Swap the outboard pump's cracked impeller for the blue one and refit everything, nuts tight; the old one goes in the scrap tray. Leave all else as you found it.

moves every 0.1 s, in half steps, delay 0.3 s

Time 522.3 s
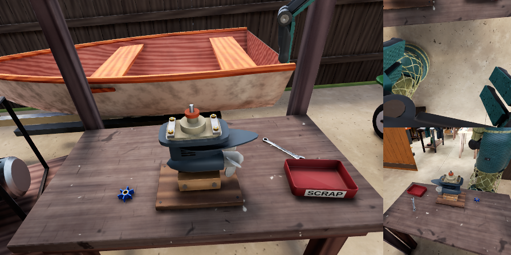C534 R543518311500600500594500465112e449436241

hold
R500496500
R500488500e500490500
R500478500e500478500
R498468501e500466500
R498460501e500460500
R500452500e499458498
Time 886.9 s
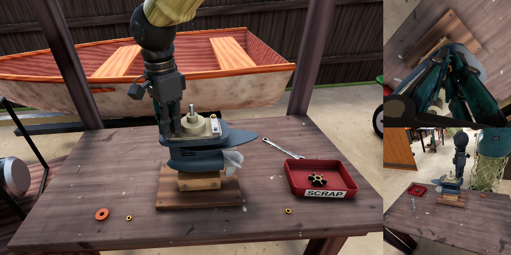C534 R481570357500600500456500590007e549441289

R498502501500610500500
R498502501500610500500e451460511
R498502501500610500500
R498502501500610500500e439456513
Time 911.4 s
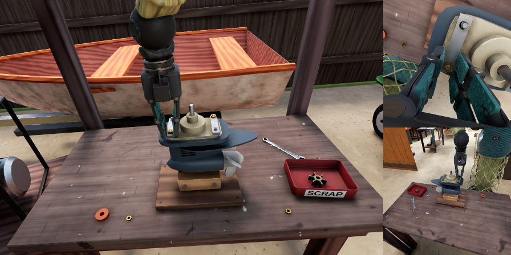C534 R481569357500600500599500516018e526421293

hold
R500504500500500500491
R500504500500500500491
R498504501500502500486
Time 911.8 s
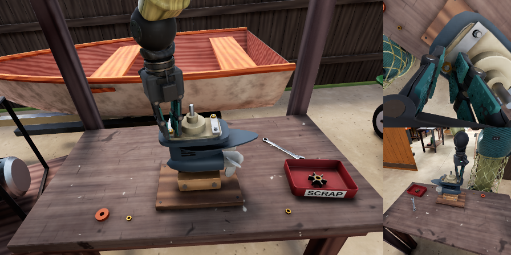C534 R481570357500600501591500542019e531424292

hold
hold
hold
hold
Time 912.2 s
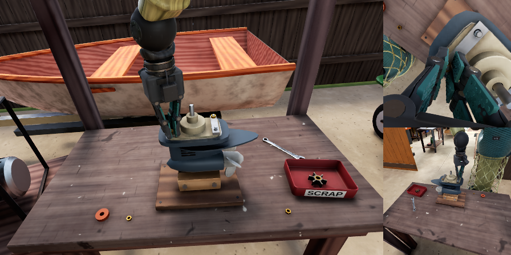C534 R481570357500600501591500542008e530424292

R498502501500518500500
R498502501500542500500
R498502501500570500500e457474510
R498502501500596500500
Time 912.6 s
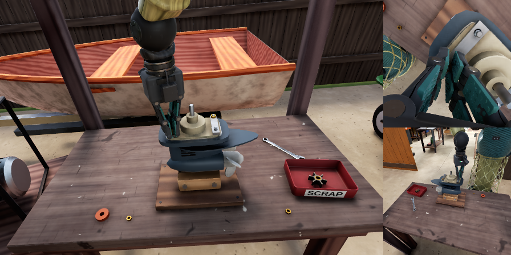C534 R481570357500600500591500540007e530424292

R498502501500608500500e424462515
R498502501500610500500
R498504501500612500500e416468514
R498504501500612500500
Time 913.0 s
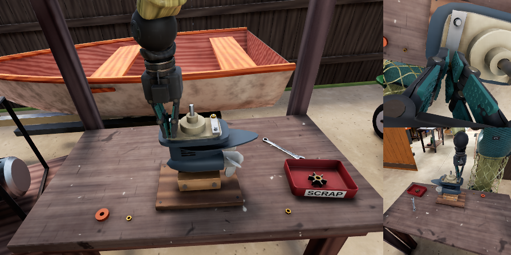C534 R481570357500600500599500484007e522418294

R498504501500610500500
R498504501500610500500e421480514
R498504501500610500500
R498504501500610500500
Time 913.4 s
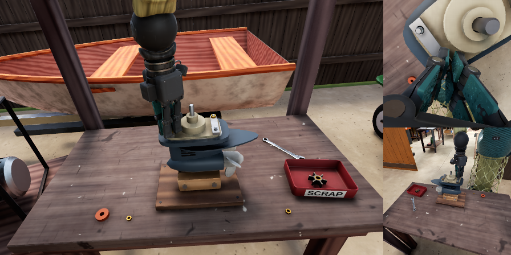C534 R481570357500600500556501417007e504411296

R498502501500610500500e426492511
R498502501500610500500
R498502501500610500500
R498502501500610500500e427502513
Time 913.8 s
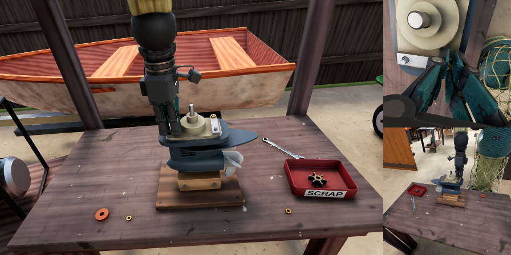C534 R481570357500600500478500403007e487407298

R498502501499610498500
R498502501499610498500e424506512
R498502501499580498500
R498502501500536500500
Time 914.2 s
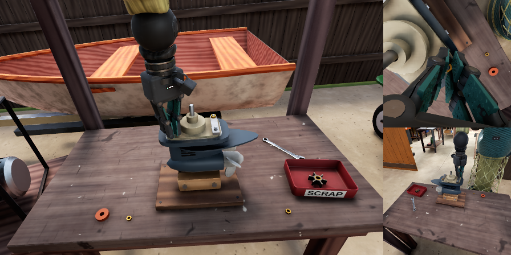C534 R481570357499600500413500450007e472407300

hold
hold
R498502501500500500500
R498502501500496500510
